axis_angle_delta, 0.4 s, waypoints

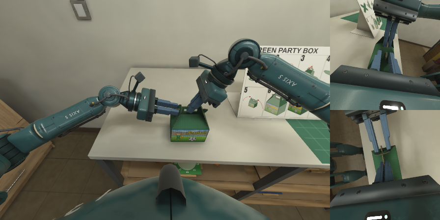R 423 -74 999, -2 47 -88, 100 3 0, 2. L 423 -20 994, 4 -96 -26, -100 -4 0, 21. Base. Head 2 45. Camera 111 3 1301, 71 2 -71, 3 -100 0

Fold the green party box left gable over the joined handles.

right position: 0.0 -0.1 -0.1; gripper: 2.4
left position: 0.0 0.9 0.2; gripper: 2.1
base: 0.0 0.0 0.0
